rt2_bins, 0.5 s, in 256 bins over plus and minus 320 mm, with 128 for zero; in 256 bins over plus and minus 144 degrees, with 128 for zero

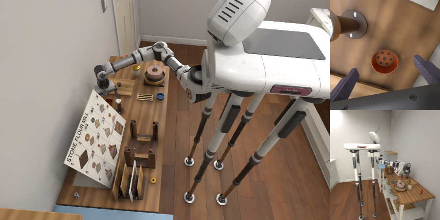R 773 -142 52, -1 0 -100, 83 55 -1, 110. Base. Camera 387 745 1073, 1 -63 -77, -100 -8 5

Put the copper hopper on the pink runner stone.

0 128 128 119 128 128 128 79 128 128 128
